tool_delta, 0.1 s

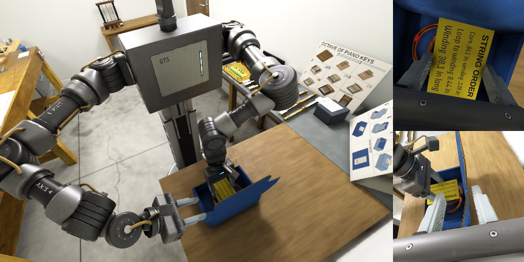R -52 546 201, 78 50 38, 43 2 -90, 41. L 36 699 332, 13 96 -26, -90 1 -43, 75. Base. Camera 1632, -7 73 68, 99 10 0

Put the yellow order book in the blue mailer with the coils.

R500500500 L493501523505500503493 B500500500
